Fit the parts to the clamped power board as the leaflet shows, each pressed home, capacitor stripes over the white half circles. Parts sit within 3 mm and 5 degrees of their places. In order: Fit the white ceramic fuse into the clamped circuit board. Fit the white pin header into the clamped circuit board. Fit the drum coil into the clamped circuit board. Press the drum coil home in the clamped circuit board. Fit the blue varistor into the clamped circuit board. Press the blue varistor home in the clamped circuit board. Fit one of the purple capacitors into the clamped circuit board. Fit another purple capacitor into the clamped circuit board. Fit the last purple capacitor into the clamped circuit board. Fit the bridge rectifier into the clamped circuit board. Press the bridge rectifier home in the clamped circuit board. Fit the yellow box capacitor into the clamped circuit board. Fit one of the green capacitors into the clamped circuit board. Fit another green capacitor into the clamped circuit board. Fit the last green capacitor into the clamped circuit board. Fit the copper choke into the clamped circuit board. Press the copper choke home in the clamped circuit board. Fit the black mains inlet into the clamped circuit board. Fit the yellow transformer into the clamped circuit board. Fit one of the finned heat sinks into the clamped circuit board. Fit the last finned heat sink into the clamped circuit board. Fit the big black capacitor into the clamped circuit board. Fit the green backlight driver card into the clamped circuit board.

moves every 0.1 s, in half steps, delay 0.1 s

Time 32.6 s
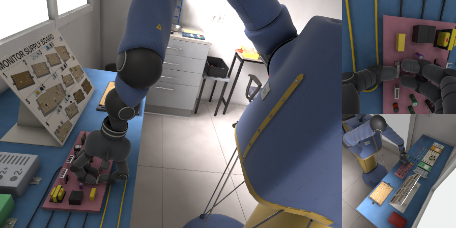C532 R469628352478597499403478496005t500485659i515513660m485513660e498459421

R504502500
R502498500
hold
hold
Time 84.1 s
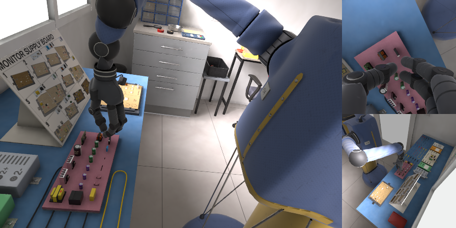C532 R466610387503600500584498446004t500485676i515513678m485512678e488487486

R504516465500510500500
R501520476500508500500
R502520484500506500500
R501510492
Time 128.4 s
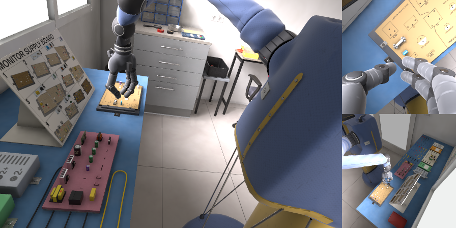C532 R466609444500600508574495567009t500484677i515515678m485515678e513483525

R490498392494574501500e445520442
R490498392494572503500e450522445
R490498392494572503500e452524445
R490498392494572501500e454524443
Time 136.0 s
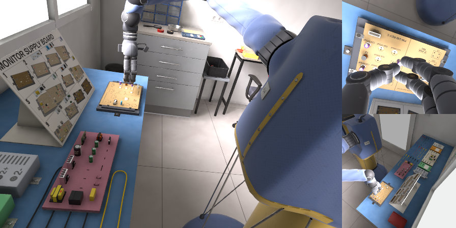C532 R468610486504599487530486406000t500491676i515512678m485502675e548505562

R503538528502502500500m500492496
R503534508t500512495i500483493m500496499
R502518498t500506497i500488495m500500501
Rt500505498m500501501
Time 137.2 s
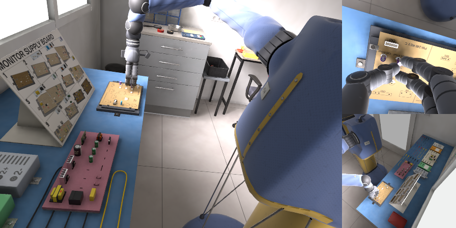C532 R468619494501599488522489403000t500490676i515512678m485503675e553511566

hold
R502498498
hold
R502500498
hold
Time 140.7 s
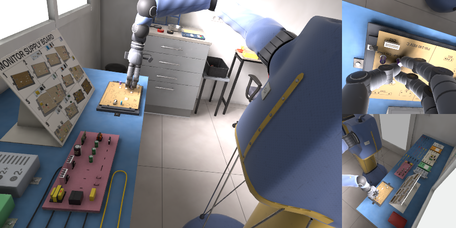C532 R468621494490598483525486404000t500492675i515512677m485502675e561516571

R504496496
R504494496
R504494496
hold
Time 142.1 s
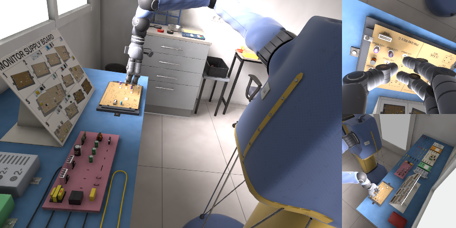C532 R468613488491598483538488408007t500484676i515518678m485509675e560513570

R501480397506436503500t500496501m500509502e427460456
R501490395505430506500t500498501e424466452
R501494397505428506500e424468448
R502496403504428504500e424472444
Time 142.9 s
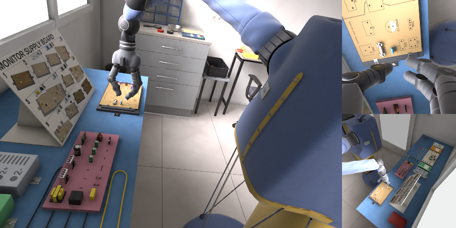C532 R469609447500599488599498486022t500477677i515522678m485521678e528496546

R502496407504426504500e433474425
R500496407505428506500e435474419
R502498405505428506500e438474414
R503498399505426506500e440476408
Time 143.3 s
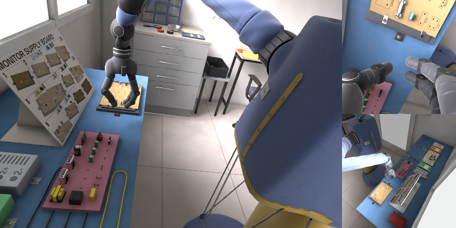C532 R469609427503600493591500540023t500477677i515522678m485522678e512489528

R503498397504428504500e441476402
R503500399504432504500e447478401
R503504401502438504500e453484404
R505510413502450504500
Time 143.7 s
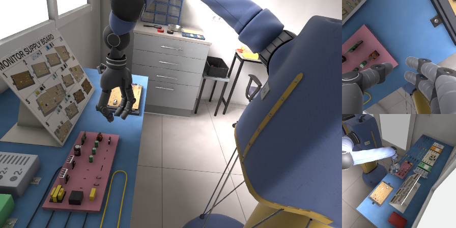C532 R469610406502600499558500581023t500477677i515522678m485522678e499483505

R503514431502462504500
R503522455500474504500
R501524476498484502500
R501516490
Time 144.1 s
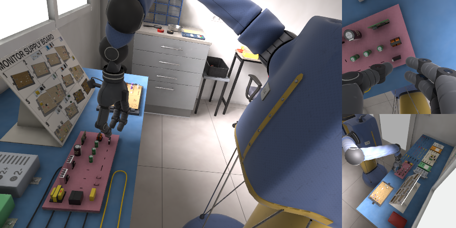C532 R470614393500600500535499594023t500477677i515522678m485522678e492482489

R502504496500498500500
hold
hold
R502502498500502502500
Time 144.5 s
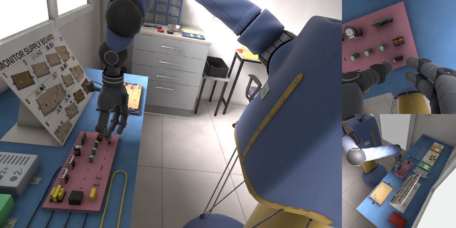C532 R470616392500600500533500594023t500477677i515522678m485522678e491483488

R502510498
R504516498
R504520498
R502520498
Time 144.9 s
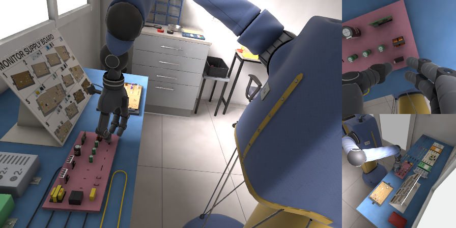C532 R470618392500600500534500594023t500477677i515522678m485522678e490485487

R500516498
R502512498
R504510498
hold
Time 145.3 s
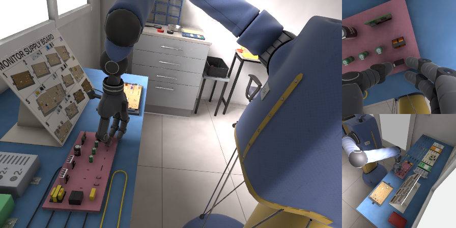C532 R470622392500600500534500594023t500477677i515522678m485522678e488488487

R502500498
Rt500505500i500496500m500496500
Ri500495500
Rt500506500i500495500m500496500
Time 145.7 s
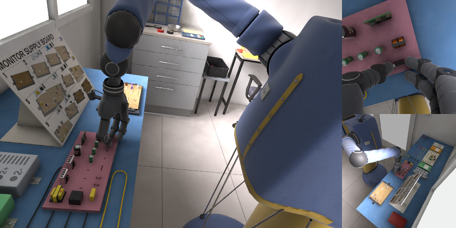C532 R470623392500600500534500594019t500479677i515520678m485520678e488488487

Rt500501500i500499500m500495500
Ri500500499
Rm500495500
Rm500495500
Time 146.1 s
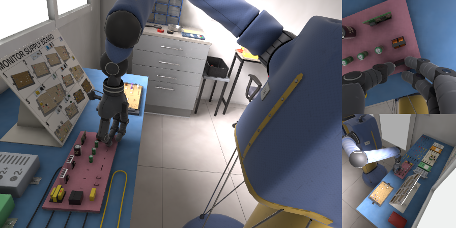C532 R470623392500600500534500594015t500480677i515520678m485515678e488488487

Rm500495500
Rm500495500
Rm500495500
Rt500504498i500498499m500499499
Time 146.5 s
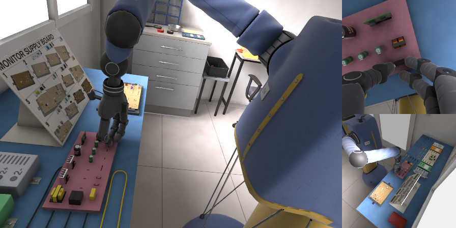C532 R470623392500600500534500594012t500480677i515520678m485510678e488488487

Rt500509496i500494498m500496497
Rt500514495i500490497m500494496
Rt500513495i500489496m500493497
Rt500511496i500488496
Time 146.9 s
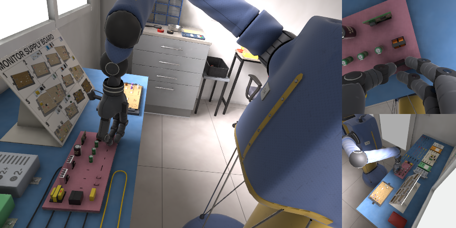C532 R470623392500600500534500594006t500484675i515521678m485505675e488488487

Ri500487495
Ri500486495
R502496500
R502492500
R502486498
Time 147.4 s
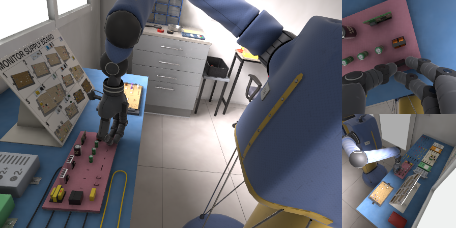C532 R470623392500600500534500594004t500485675i515521678m485501674e488488487

R502482498e506488501
R502478498e508484503
R502476498
R500482498
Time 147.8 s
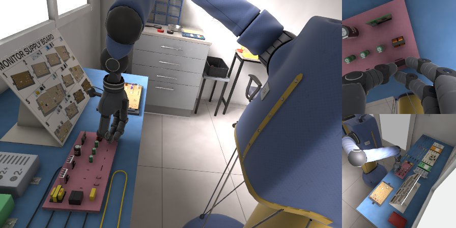C532 R470619392500600500534500594004t500485675i515521678m485501674e489486487

hold
hold
hold
R502478502
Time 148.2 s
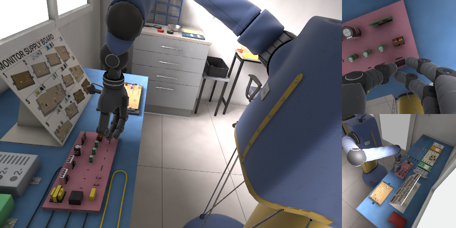C532 R470618392500600500534500594004t500485675i515521678m485501674e490484487

R505458511
R508452539502502500500
R512460569t500509497i500485495
R514474591504502500500e546482575
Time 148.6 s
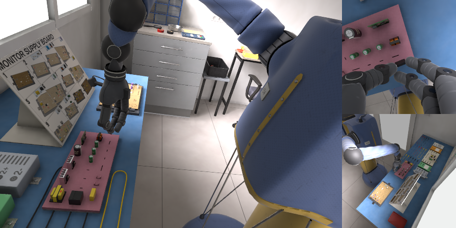C532 R470611396499600501535499594004t500485675i515521678m485501674e494481492

R515486601e548488575
R517492601506502497500
R517496601506502497500
R517498603508502499500
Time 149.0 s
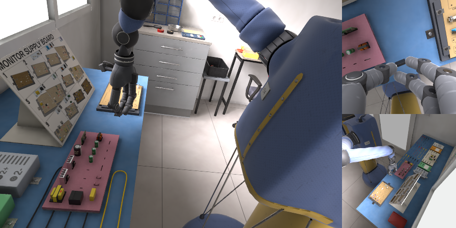C532 R473608417500600503536498593004t500485676i515521678m485501674e504478509

R517498603e554502569
R517498601506502499500i500484494m500499500
R517500601508502499500
R517508599e551516563
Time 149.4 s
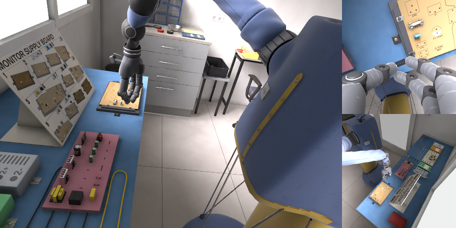C532 R476608440500600506537494593004t500485676i515521678m485501674e517479525

R514514593506500499500e549518559
R512524577506502499500e535524548
R512532557e520528534
R507536531
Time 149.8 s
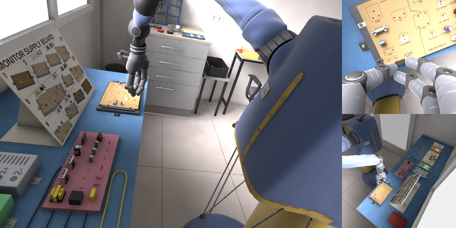C532 R479611460501600509538491592003t500485676i515521678m485501674e527482538

R503532512
R500518502
hold
hold
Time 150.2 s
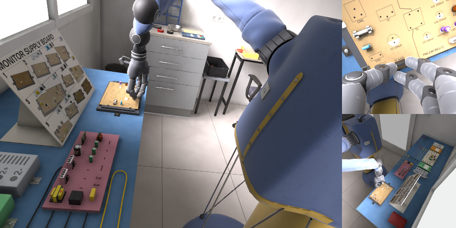C532 R480618465501599510538490592003t500485676i515521678m485501674e527487541

R504500498
R502504498502498502500
R502504498
R502502498
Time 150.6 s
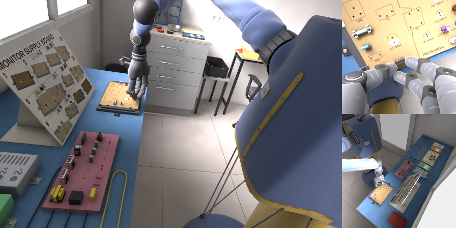C532 R480619465501599511538490592003t500485676i515521678m485501674e526487540

R502502498
R502502498
R502502498
hold
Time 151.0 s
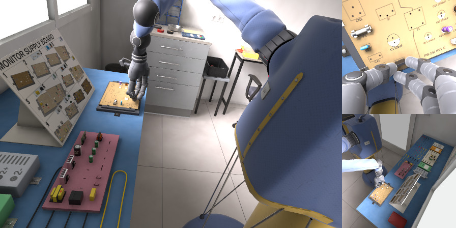C532 R480620465500599511537490592003t500485676i515521678m485501674e526487540

hold
R502498498
hold
hold
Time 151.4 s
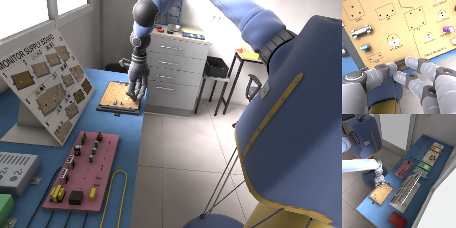C532 R480620465500599511537490592003t500485676i515521678m485501674e526488540

R500498498500502496500
R500498500499502494500t500506498i500487495
Rt500502499i500496499
R502498500t500499500i500501500m500501500
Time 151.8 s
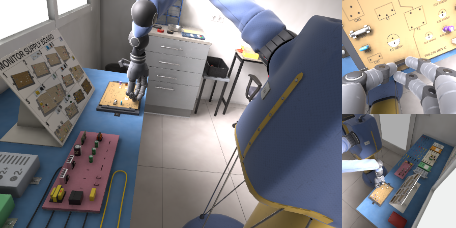C532 R480621465503599511538489592004t500485676i515521678m485500674e525488540

Rt500498500i500502500m500503500
Rt500497500i500504500m500504501
Rt500496500i500504500m500505501
Rt500495500i500504500m500514502
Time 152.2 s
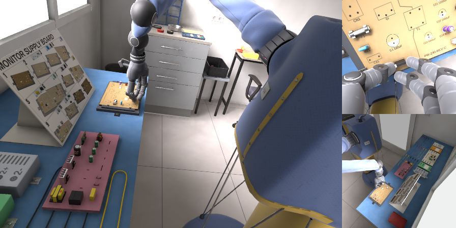C532 R480621465503599511538489592008t500482676i515523678m485502674e525488540

Rt500497500i500500499m500515503
Ri500497500m500513503
Ri500495500m500508502
hold
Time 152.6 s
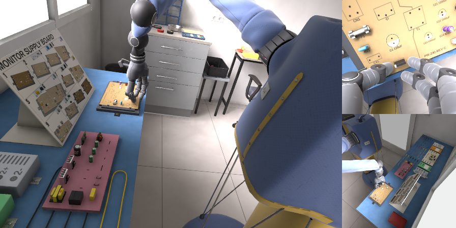C532 R480621465503599511538489592021t500478676i515525678m485517677e525488540

hold
hold
R502496500m500501500
R502494500
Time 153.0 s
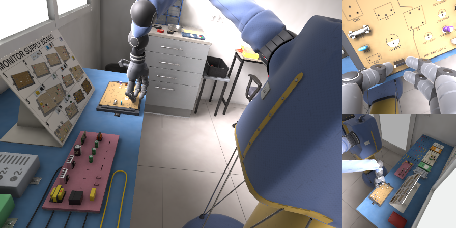C532 R480621465503599511538489592021t500478676i515522678m485520678e525488540

R502490498
R502486498
R502482498
R502480498498500500500t500504500i500496500m500496500
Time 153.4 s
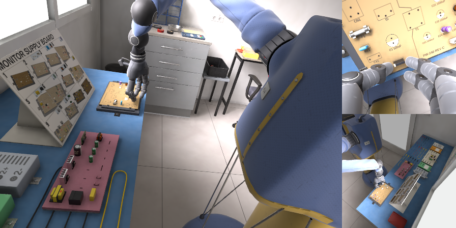C532 R480619466503599511538489592021t500478676i515521678m485521678e526487540

R500482502494500503500i500495500m500495500
R501488508489500505500t500504500i500495500
R501492512487500505500t500504500i500495500m500495500
R500496514487500505500t500504500i500495500m500495500e547522541
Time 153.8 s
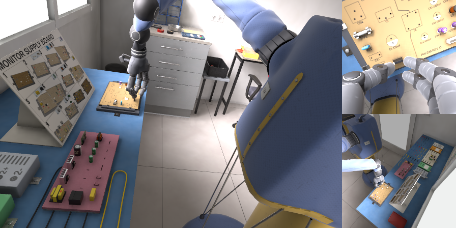C532 R480616467501600506538494592013t500481676i515517678m485517678e531488545

R499500508488500505500t500504500i500495500m500495500
R501500506492500503500t500504500i500495500m500495500
Rt500504500i500495500m500495500
Rt500504500i500495500m500495500
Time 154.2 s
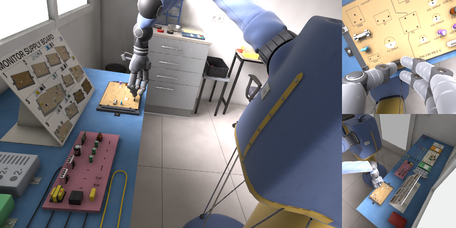C532 R480616469498600498538502592003t500486676i515512678m485512678e539492552

Rt500504500
Rt500501499i500498499m500499499
R502498500t500505498i500495498m500495498
R502500504t500510496i500491497m500492497
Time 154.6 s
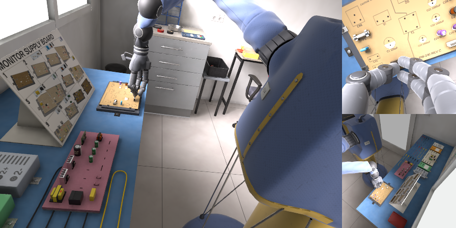C532 R480616469498600498538503592000t500490676i515507678m485507678e540492552

R505502506t500512495i500490496m500490496
R504502504t500508496i500493497m500493497
R504502500t500502499i500498499m500498499
R502504498t500500501i500501500m500500501
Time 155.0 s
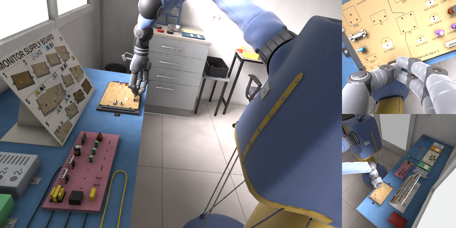C532 R480617470498600498538503592000t500493675i515504677m485504677e540493553

R502508498t500500501i500500499
R502514498t500501500i500498499m500498499
R502518498t500505498i500493497m500493497
Rt500508496i500489496m500490495
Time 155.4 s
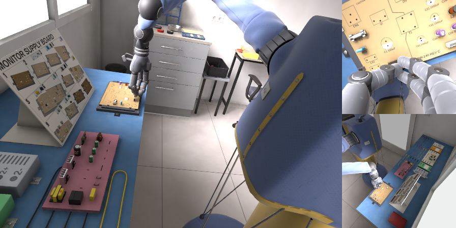C532 R480618470498600498538503592000t500495674i515506677m485506678e540493554

Ri500490496
R504504502t500507497
R504492502t500506497i500492496m500492496
R502492500
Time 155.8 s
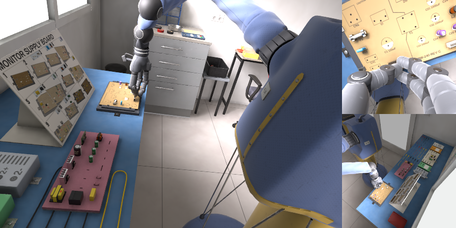C532 R480618470498600497538503592000t500495674i515505677m485505677e540494554

Rt500502499i500497499m500497499
Rt500497501i500501500m500501500
Rt500497501
R502492498t500497501i500501500m500501500
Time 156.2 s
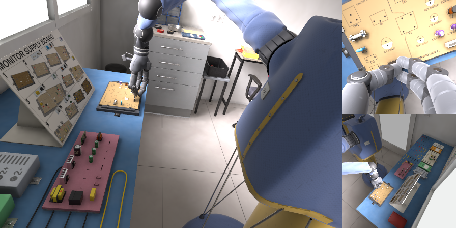C532 R480617470498600498538503592000t500493674i515505677m485505677e540493554

R502476496t500494501i500505501m500505501
R500460486t500487502i500513501m500513501
R499458456t500483502i500518501m500518501e485470477
R498468424500498500500e457466454
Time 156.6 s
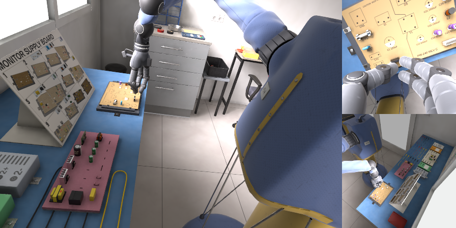C532 R480612468498600498538503592006t500484676i515513678m485513678e541491553

R493480400e437468440
R492490392500498500500
R496496392500498500500
R497498394500498500500e430488427
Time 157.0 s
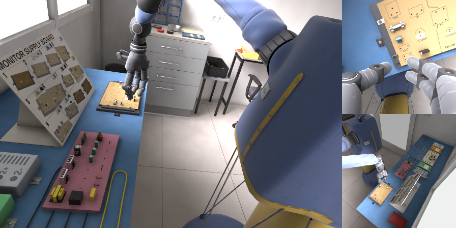C532 R478609448498600499537502593027t500474677i515524678m485524678e528483540

R496498392500498500500e431486421
R496498392e433490421
R496498392498498498500e437494420
R494498390498496498500e441496418
